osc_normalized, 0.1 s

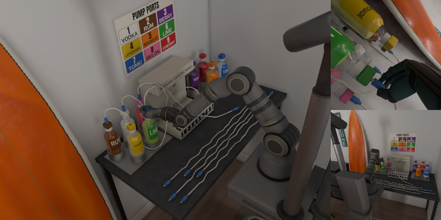R 664 108 257, 91 -40 -11, 41 91 8, 8, tips 11 28 104, 20 49 105, 5 47 105. Base. Camera -172 796 1072, 56 -55 -62, -75 -65 -11

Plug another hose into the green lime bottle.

[0.002, -0.005, -0.027, 0.038, -0.024, 0.000, 1.00, 0.000, 0.000, 0.000, 0.000, 0.000, 0.000, 0.000, 0.000, 0.000, 0.000, 0.000, 0.000]
